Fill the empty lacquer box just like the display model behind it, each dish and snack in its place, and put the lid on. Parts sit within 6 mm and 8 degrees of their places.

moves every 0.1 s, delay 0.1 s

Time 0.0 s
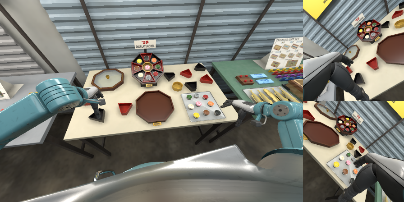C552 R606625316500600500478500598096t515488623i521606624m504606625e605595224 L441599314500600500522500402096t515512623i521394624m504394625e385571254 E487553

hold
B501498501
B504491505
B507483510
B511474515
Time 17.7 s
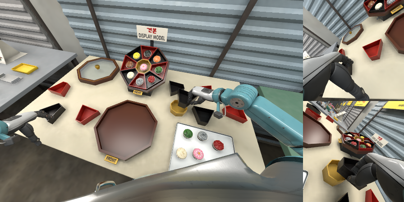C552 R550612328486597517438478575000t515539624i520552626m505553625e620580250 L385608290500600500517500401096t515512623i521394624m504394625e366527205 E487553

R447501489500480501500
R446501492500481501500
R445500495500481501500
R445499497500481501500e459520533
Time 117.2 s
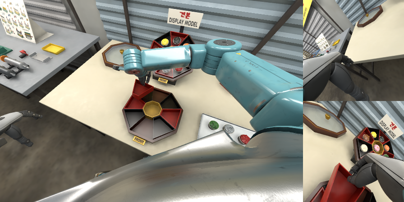C557 R494609344497600495543506590000t516539623i521553624m505552625e557552320 L379606279500600500527500404096t515512623i521395624m504395625e370539186 E481557

R545502503499498499500
R533501502
R521501501500499500500
R511501501500499500500
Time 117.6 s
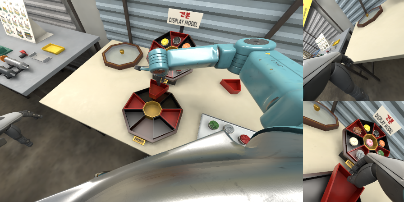C557 R513609345497600494540507591000t516539623i521553624m505552625e577551318 L379606279500600500527500404096t515512623i521395624m504395625e370539186 E481557

R505500501
hold
hold
R500500500
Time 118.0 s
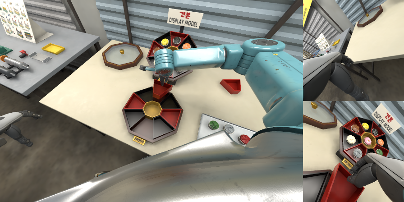C557 R516610346497600494539507592000t516539623i521553624m505552625e580550317 L379606279500600500527500404096t515512623i521395624m504395625e370539186 E481557

hold
hold
hold
Ri499494498m500495498
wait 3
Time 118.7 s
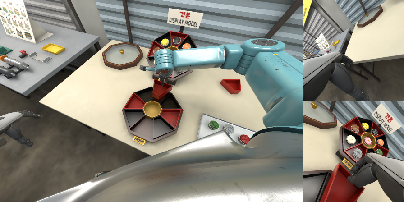C557 R516610346497600494539507592000t516539623i521553625m505552625e580550317 L379606279500600500527500404096t515512623i521395624m504395625e370539187 E481557

hold
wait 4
R501501500499498500500
R501502501499497499500
R501503501499496499500
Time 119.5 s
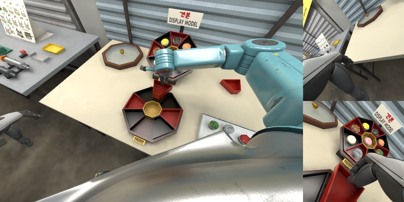C557 R517610346497600493538507592000t516539623i521553625m505552625e580550316 L379606279500600500527500404096t515512623i521395624m504395625e370539187 E481557

R500504501499496499500
R500508500499497500500
R499511498
R498510494
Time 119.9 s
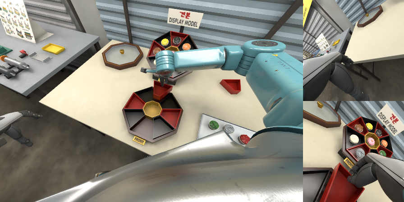C557 R517613346499600492533508594000t516539623i521553625m505552625e581551316 L379606279500600500527500404096t515512623i521395624m504395625e370539187 E481557

R496507491
R496504492
R498503495
R499507497
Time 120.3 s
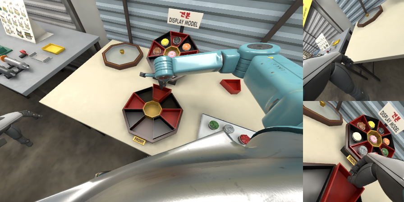C557 R515615343499600492533508594000t516539623i521553625m505552625e580553316 L379606279500600500527500404096t515512623i521395624m504395625e370539187 E481557

R500512499
R501514501
R501513503t500508497i500496498m500496498e498502500
R501508502t500503499i500499499m500499499
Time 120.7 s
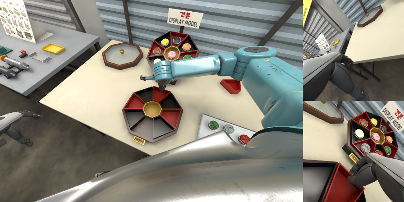C557 R515620343499600492533508594000t516539623i521553625m505552625e579555316 L379606279500600500527500404096t515512623i521395624m504395625e370539187 E481557

Rt500499500i500501500m500501500
Rt500499500i500501500m500502500
Rt500498500i500502500m500502500
Rt500498500i500503500m500503500
Rt500495500i500507500m500507500
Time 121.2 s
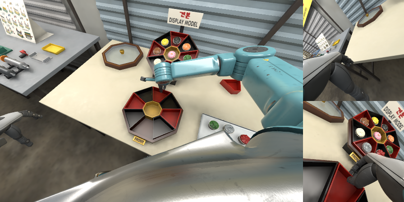C557 R515622343499600492533508594003t515536624i521555624m504554625e579555316 L379606279500600500527500404096t515512623i521395624m504395625e370539187 E481557

Ri500506501m500508500
Ri500506501
Ri500505501
Rt500500501i500503501
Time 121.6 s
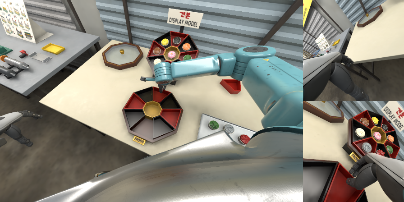C557 R516622343499600492533508594015t515532624i521561625m504562625e579555316 L379606279500600500527500404096t515512623i521395624m504395625e370539187 E481557

Ri500501500
Ri500499500
hold
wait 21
R500490500
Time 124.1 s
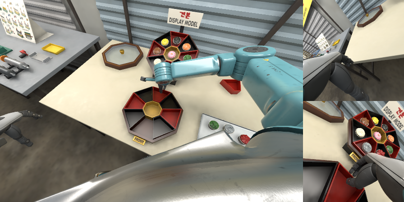C557 R516622343499600492533508594016t515532625i521562625m504562625e579555316 L379606279500600500527500404096t515512623i521395624m504395625e370539187 E481557

R501479500
R505471497
R512471492t500497500i500502500m500502501
R526482484t500495500i500504500m500504501
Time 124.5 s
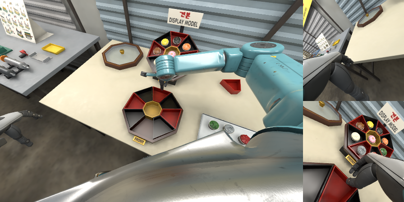C557 R517612342498600492533508594016t515532625i521562625m504562625e581552316 L380606279500600500527500404096t515512623i521395624m504395625e370539186 E481557

R540496477m500504500
R548503478500499500500e546492476
R550504482500498500500
R550503487500497500500
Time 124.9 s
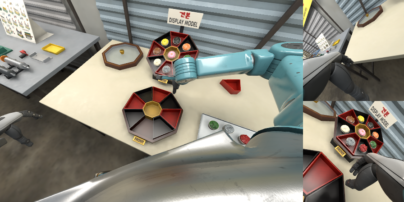C557 R534610334498600492532508594024t515527625i521566625m504567625e597549309 L379606279500600500527500404096t515512623i521395624m504395625e370539187 E481557

R552503492500497500500
R553503498500496500500
R553503502500496500500
R552503507500496500500
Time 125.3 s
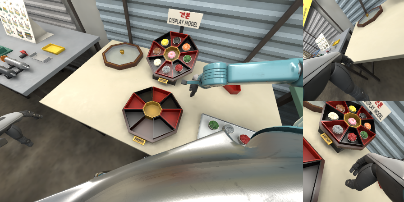C557 R557612331498600493527508596025t515527625i521566625m504567625e617544291 L379607279500600500527500404096t515512623i521395624m504395625e370539187 E481557

R551503512500495500500
R551502515500495500500
R550502518500495500500
R549502520501495500500
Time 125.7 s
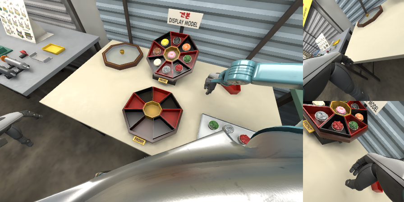C557 R579613336499600492520508598025t515527625i521566625m504567625e627538273 L379607279500600500527500404096t515512623i521395624m504395625e370539187 E481557

R548502522501495500500e506496484
R547502525500495500500e503500491
R546502527500494500500
R545502528501494500500
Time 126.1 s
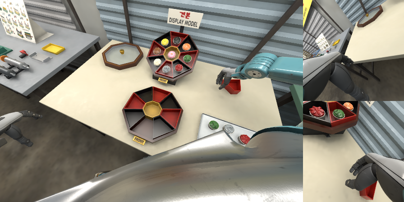C557 R600614346499600492512508599025t515527625i521566625m504567625e630535266 L379606279500600500527500404096t515512623i521395624m504395625e370539187 E481557

R544501528501494500500
R543501529501494499500
R540502529501494499500
R531502523500496500500
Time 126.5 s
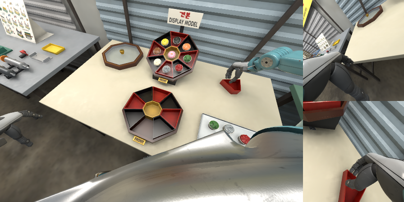C557 R619614358500600493503507600025t515527625i521566625m504567625e628536270 L379606279500600500527500404096t515512623i521395624m504395625e370539187 E481557

R521500516500497500500
R511500509
R506500504
hold
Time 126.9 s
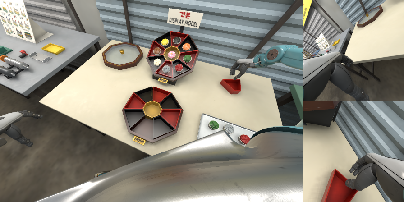C557 R627615364500600493499507600025t515527625i521566625m504567625e626539277 L379606279500600500527500404096t515512623i521395624m504395625e370539187 E481557

R501500500
R501501500
hold
R500500500
hold
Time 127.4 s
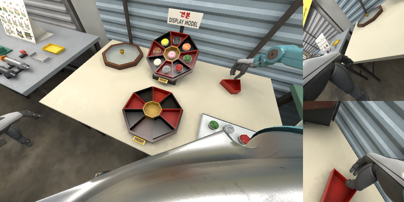C557 R627615365500600493499507600025t515527625i521566625m504567625e626539277 L379606279500600500527500404096t515512623i521395624m504395625e370539187 E481557

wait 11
R500501500
R501507500
R501514499
R501518499500501500500
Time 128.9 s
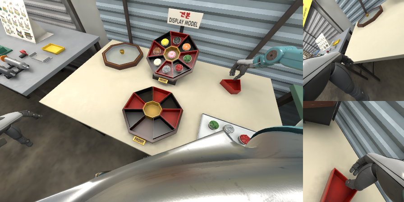C557 R628617365500600493500507600025t515527625i521566625m504567625e626539277 L379606279500600500527500404096t515512623i521395624m504395625e370539187 E481557

R500518499t500505500i500497500m500497500
R500513500t500507500i500495500m500495500
R500508500t500507500i500495500m500495500
Rt500506500i500494500m500495500
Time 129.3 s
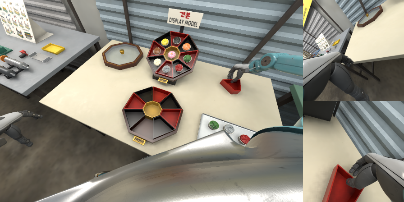C557 R628623364500600493500507600016t515532625i521563626m504563625e625541279 L379606279500600500527500404096t515512623i521395624m504395625e370539186 E481557

Rt500506500i500494500m500495500
Rt500506500i500494500m500495500
Rt500506500i500494500m500495500
Rt500505500i500494500m500495500
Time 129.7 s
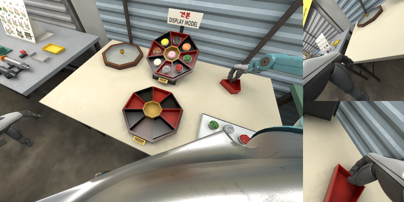C557 R628624364500600493500507600003t515539625i521556626m504557625e624541280 L379606279500600500527500404096t515512623i521395624m504395625e370539187 E481557

Rt500502499i500498499m500495500
Rt500505498i500496498m500499499
Rt501510496i499494497m500499498
Rt501515495i499491497m500498498
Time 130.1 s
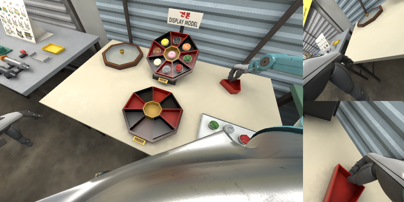C557 R628624364500600493500507600000t515539625i522554626m504554625e624541280 L379606279500600500527500404096t515512623i521395624m504395625e370539187 E481557

Rt501515494i499490496m500496498
hold
R500491500t502514495
R500480500
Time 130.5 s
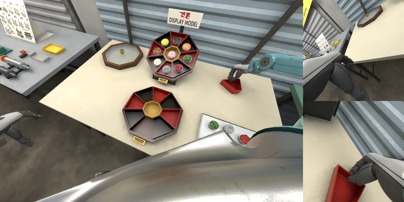C557 R627623364500600493500507600000t515541624i521553625m504555625e624541280 L379606279500600500527500404096t515512623i521395624m504395625e370539186 E481557

R500471499
R498467498500498500500
R488471492500493500500
R476481485500487500500
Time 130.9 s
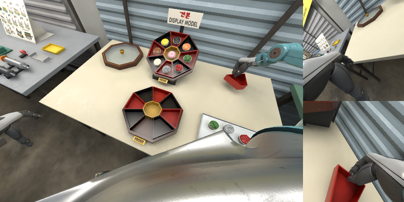C557 R627613364500600493499507600000t515540625i521553625m504555625e626538276 L379606279500600500527500404096t515512623i521395624m504395625e370539187 E481557

R469491481500483500500
R467497480499482500500
R466500479499481500500
R466501479500481501500e504500490
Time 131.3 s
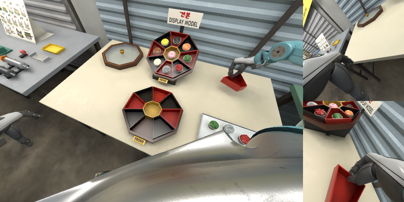C557 R613607355503600493473507596000t515540625i521553625m504555625e629535269 L379606279500600500527500404096t515512623i521395624m504395625e370539187 E481557

R466501479500481501500e503500491
R467501479499481500500e502499493
R466501479499481500500e502500495
R466501478499482501500
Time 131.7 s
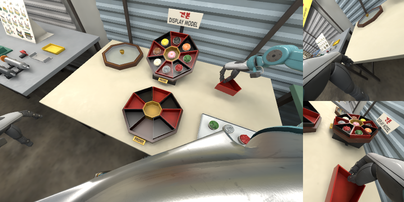C557 R599608346504600494447507585000t515540625i521553625m504555625e630535265 L379606279500600500527500404096t515512623i521395624m504395625e370539187 E481557

R467500479500482501500
R467500479500481500500
R466500479499481500500
R466501479499481501500
